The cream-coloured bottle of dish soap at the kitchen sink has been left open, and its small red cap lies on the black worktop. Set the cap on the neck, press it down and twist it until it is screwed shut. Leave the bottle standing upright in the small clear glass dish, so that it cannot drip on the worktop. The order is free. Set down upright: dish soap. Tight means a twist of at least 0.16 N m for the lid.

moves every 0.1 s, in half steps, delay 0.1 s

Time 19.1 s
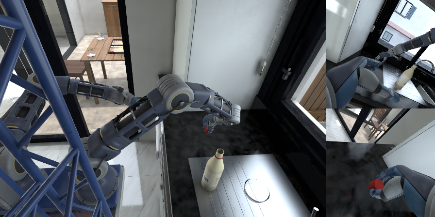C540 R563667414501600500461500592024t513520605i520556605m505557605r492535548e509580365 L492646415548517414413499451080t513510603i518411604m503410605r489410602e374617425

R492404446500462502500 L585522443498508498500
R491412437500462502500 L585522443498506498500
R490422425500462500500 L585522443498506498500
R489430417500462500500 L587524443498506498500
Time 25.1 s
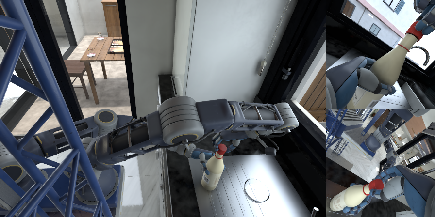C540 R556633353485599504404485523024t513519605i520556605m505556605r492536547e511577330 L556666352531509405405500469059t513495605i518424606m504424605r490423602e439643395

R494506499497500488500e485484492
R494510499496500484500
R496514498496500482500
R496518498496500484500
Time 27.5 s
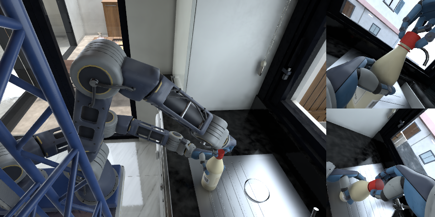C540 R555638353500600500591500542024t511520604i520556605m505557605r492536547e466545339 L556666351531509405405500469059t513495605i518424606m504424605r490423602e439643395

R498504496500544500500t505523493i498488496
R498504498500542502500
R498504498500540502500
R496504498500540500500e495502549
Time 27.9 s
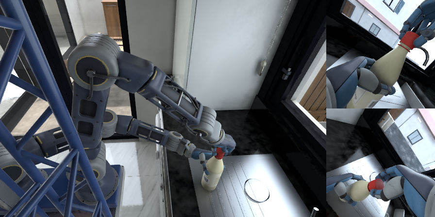C540 R555638353500600501599500511024t512520605i520556605m505557605r492536547e464544347 L556666351531509405405500469059t513495605i518424606m504424605r490423602e439643395

R496504496498540500500
R496504496498540502500e498508557
R498504498500540502500
R498504496500546500500e501516568
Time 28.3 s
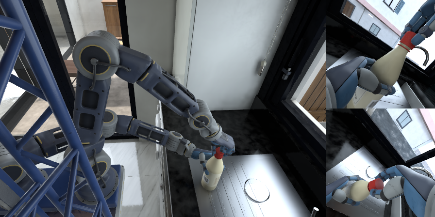C540 R556638353500600501598500479024t512520604i520556605m505557605r492536547e463546358 L556666352531509405405500469059t513495605i518424606m504424605r490423602e439643395

R496504496498562500500
R496504496498578502500
R496502498500590500500
R498502498500602500500e530574616
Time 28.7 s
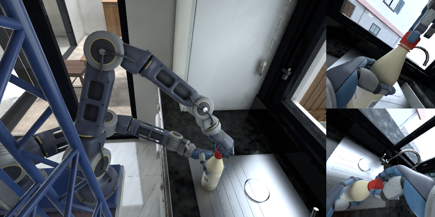C540 R555638353500600501579500439024t513520605i520556605m505557605r492536547e463554380 L556666352531509405405500469059t513495605i518424606m504424605r490423602e439643395

R498502498498608500500
R498502496498610502500
R496502498500608502500
R496502498500608500500
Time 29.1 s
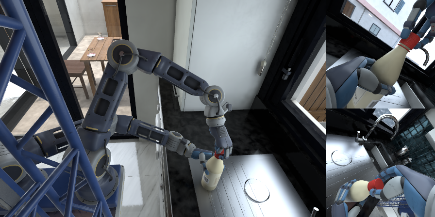C540 R556638353500600500513500401024t513520605i520556605m505556605r492536547e475571396 L556666352531509405405500469059t513495605i518424606m504424606r490423602e439643395

R496502498500610500500
R498504498500608502500
R498502500500578502500t510523493
R496502500500536502500
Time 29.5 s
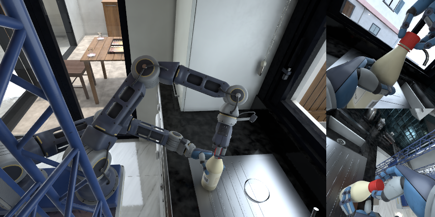C540 R556639352500600499441500420022t505520604i520553605m505557605r492536547e492584395 L556666352531509405405500469058t513495605i518424606m504424606r490423602e439643395

Rt515523493i498491497
hold
R496502500502502500500t517523493m499487495
R496502500502508500500
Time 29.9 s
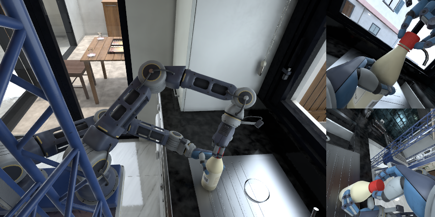C540 R556639353500600499435499424022t505520604i521553605m505557605r492536547e493584395 L556666352530509405405500470058t513495605i518424606m504424606r490423602e439643395

R496502500502516500500t517524492i497490496
R496502500500514500500
hold
hold
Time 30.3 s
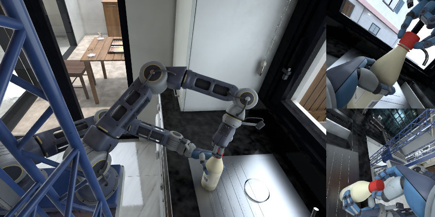C540 R555639353500600499430500428023t506520604i520553604m505557605r492536547e494585394 L556666352530509405405500470058t513495605i518424606m504424606r490423602e439643395

hold
R498500498 Lt500481499i499510500m500503499r501504500
R498498498 Lt500496500i500502500m500501500r500501500
R496498498 Lt500502500i500498500m500498500r500498500
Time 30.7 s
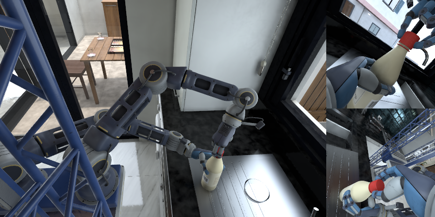C540 R556639353500600500430500428023t506520604i520553604m505557605r492536547e494585394 L556666351530509405405500470058t513495605i518424606m504424605r490423602e439643394

R496496498 L498498504t500501500i500499500m500499500r500499500
R498484498502494500500t513524492m500489495 L491496525t500502500i500498500m500498500r500498500
R500468498500484500500t505524492i498487496m500491496 L481492550t500503501i500497501m500496500r500496500
R502452496500476500500t499523493m500493497 L471490573t500510499i500491499m500487500r500491500
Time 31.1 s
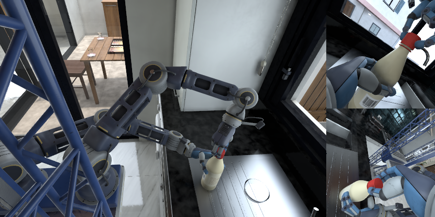C540 R555637353500600500432500426022t523520604i519556605m504553604r492536547e492583394 L555666356531509405405500469065t513499605i518421606m504421606r490421602e437642397

R508446495500470500500t494522494i499486496 L466488580t500511498i500491499r500493500
R529456489500466500500 L454484577m500493499r500494500
R553472484500464500500t494522493 L443480570r500496500
R572486478500464500500 L432474559
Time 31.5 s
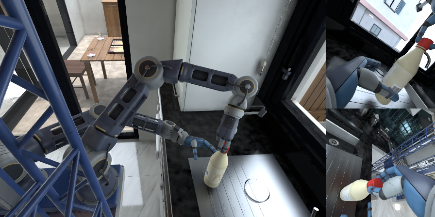C540 R560628352500600500451500413023t520520605i519556605m504554605r492536547e492580391 L546663372531509405405500469080t513510604i518412605m504410605r490412602e428638406

R584494477500466498500 L423470548
R588496475500466498500 L420468543
R588498475500466500500t498522493m501491496 L422470540
R588498475502466500500 L435476531
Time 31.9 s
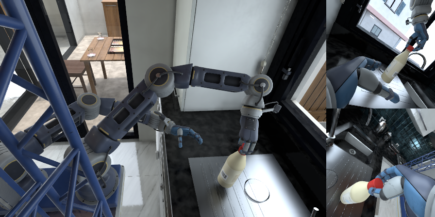C540 R579627348499600500475499403023t517520605i520557605m504555605r492536547e504585382 L530657383532509406405500468080t513511603i518413605m504410605r490410602e411632417

R586498477502466498500 L452482521
R574498478500466498500 L475490511
R560498482500466498500t499522493 L490496503
R547496487502468498500
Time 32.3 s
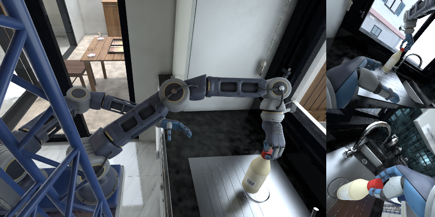C540 R596627343499600499500499400023t515520605i520556605m505556605r492536547e514592371 L522655387531509405405500469080t513511603i518413605m504410605r490410602e405629419

R535494490502470498500
R523496492500472500500
R515496492500478500500
R506496495500488498500
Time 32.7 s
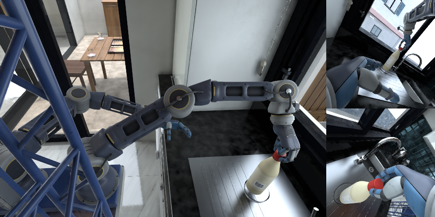C540 R603627342499600500522500402024t514520605i520556605m505556605r492536547e515592369 L522655387531509405405500469080t513511603i518413605m504410605r490410602e405629419

hold
R498496498
Rt500522493i498487496
hold
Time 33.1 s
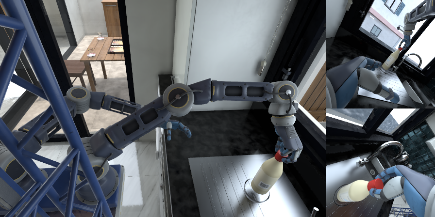C540 R604627342500600499525499403024t514520605i520556605m505556605r492536547e515592369 L522655387531509405405500469080t513511603i518413605m504410605r490410602e405629419

hold
hold
hold
hold
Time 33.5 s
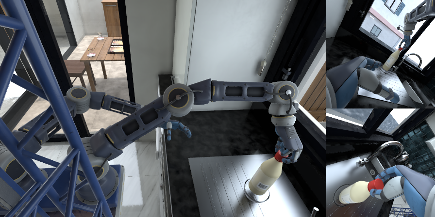C540 R604627342500600499525499403024t512520605i520556605m505556605r492536547e515592369 L522655387531509405405500469080t513511603i518413605m504410605r490410602e405629419

hold
hold
hold
hold
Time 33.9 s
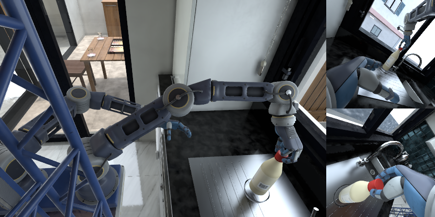C540 R604627342500600499525499403024t512520605i520556605m505556605r492536547e515592369 L522655387531509405405500469080t513511603i518413605m504410605r490410602e405629419

hold
hold
hold
hold
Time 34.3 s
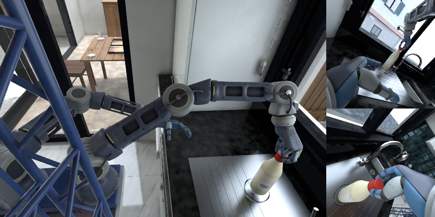C540 R604627342500600499525499403024t512520605i520556605m505556605r492536547e515592369 L522655387531509405405500469080t513511603i518413605m504410605r490410602e405629419

hold
hold
hold
hold
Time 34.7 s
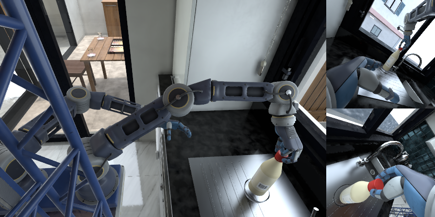C540 R604627342500600499525499403024t512520605i520556605m505556605r492536547e515592369 L522655387531509405405500469080t513511603i518413605m504410605r490410602e405629419

hold
hold
hold
hold
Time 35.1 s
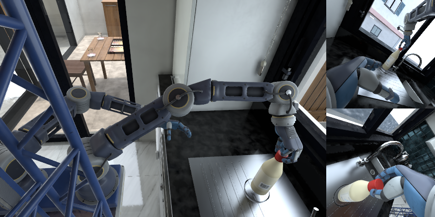C540 R604627342500600499525499403024t512520605i520556605m505556605r492536547e515592369 L522655387531509405405500469080t513511603i518413605m504410605r490410602e405629419

hold
hold
hold
hold
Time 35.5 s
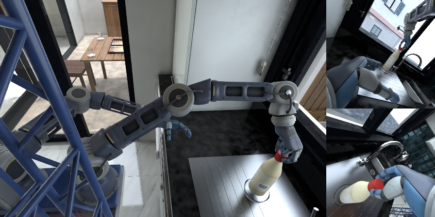C540 R604627342500600499525499403024t512520605i520556605m505556605r492536547e515592369 L522655387531509405405500469080t513511603i518413605m504410605r490410602e405629419

hold
hold
R500508498
R502520500t503522493m500489496
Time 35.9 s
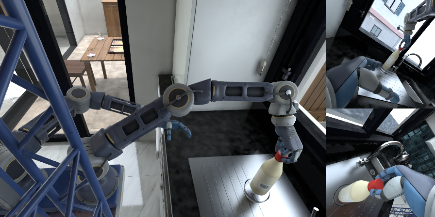C540 R604628342500600499525499403024t512520605i520556605m505556605r492536547e515592370 L522655387531509405405500469080t513511603i518413605m504410605r490410602e405629419

R502524500
R500522500
R500522498
R498522498
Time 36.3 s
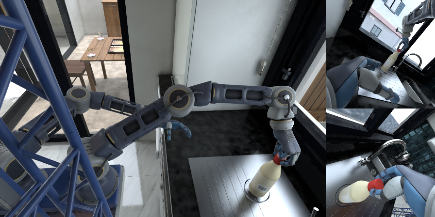C540 R605633342500600499525499403024t513520605i520556605m505556605r492536547e515594371 L522655387531509405405500469080t513511603i518413605m504410605r490410602e405629419

R498516498
R498510498
hold
hold
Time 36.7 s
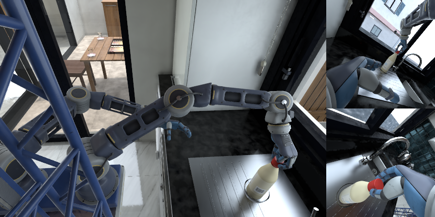C540 R605637342500600499525499403024t513520605i520556605m505556605r492536547e515594372 L522655387531509405405500469080t513511603i518413605m504410605r490410602e405629419

R498498496t501517496i498490497m500492497
Rt500506499i499497499m500497499
Rt500499500i500501500m500501500
Rt500497500i500503500m500503500
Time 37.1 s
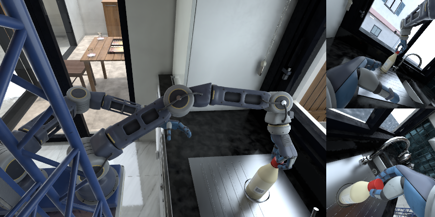C540 R605637342500600500525499403025t512519605i520556605m505557605r492536547e515594372 L522655387531509405405500469080t513511603i518413605m504410605r490410602e405629419

Rt500496500i500505500m500505500
Rt500492500i500511500m500510500r500499504
Rt500494500i500508500m500508500
Rt500498500m500504500r500499504
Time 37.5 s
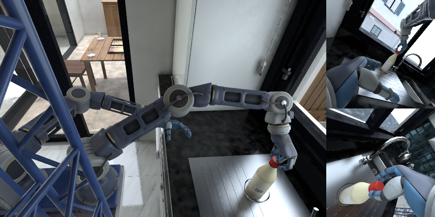C540 R605637342500600500525499403040t512512605i520565605m505565605r492535549e515594372 L522655387531509405405500469080t513511603i518413605m504410605r490410602e405629419

R498498498r500499504
Rr500499504
R498492498t500495500i500505500m500505500
R498466498t500486500i500514500m501514500r500500502
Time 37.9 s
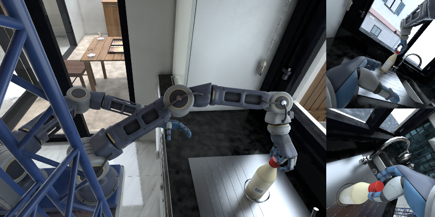C540 R605637342500600499525499403043t512511605i520567605m505567605r492534554e515594372 L522655387531509405405500469080t513511603i518413605m504410605r490410602e405629419

R492436497502496500500
R472426497502484500500
R449432497500472500500i500502500
R436444499500464500500
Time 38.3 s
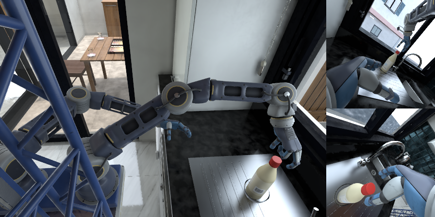C540 R601625342500600500533500406069t512498605i520580605m506580605r492534555e507583374 L522655387531509405405500469080t513511603i518413605m504410605r490410602e405629419

R433458497500464500500e414418527
R445470498500470500500
R459478496498478500500
R477486496
